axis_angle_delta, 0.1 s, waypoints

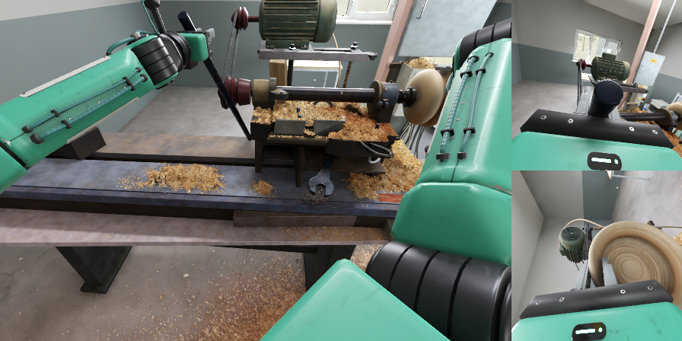R 323 -990 339, 98 -14 -14, -16 -18 -97, 21. L 694 -383 462, 52 -85 8, -85 -52 2, 23. Camera 115 -56 560, 59 -50 -63, -65 -76 0

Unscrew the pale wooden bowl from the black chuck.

right position: -2.0 2.2 -0.8; rotation: -0.71 -0.71 0.00 22.7; gripper: 0.0
left position: 0.5 -0.9 -0.8; rotation: 0.99 0.09 0.11 1.0; gripper: 0.0
